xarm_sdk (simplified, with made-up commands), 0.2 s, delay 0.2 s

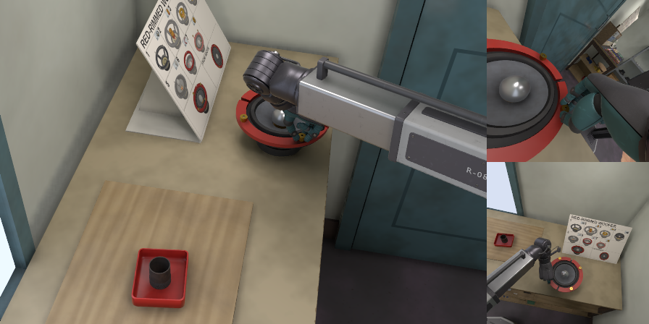R 605 -249 114, 1 -1 -100, -80 -60 0, 8, tips 14 36 121, 24 59 122, 6 58 122, -8 29 65, -17 31 57. Base. Camera 383 818 1059, 23 -68 -70, -92 -37 7
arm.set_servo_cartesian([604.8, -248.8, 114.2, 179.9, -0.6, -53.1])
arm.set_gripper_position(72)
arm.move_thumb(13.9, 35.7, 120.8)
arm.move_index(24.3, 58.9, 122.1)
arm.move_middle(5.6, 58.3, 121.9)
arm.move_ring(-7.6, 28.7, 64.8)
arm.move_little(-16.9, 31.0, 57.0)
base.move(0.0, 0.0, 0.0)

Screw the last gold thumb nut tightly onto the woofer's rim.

arm.set_servo_cartesian([605.3, -249.6, 114.4, 179.3, -0.2, -65.7])
arm.set_gripper_position(90)
arm.move_thumb(13.9, 34.8, 120.8)
arm.move_index(24.2, 60.1, 122.1)
arm.move_middle(5.6, 59.5, 122.0)
arm.move_ring(-8.6, 28.7, 64.8)
arm.move_little(-16.5, 31.1, 57.6)
base.move(0.1, 0.0, 0.0)
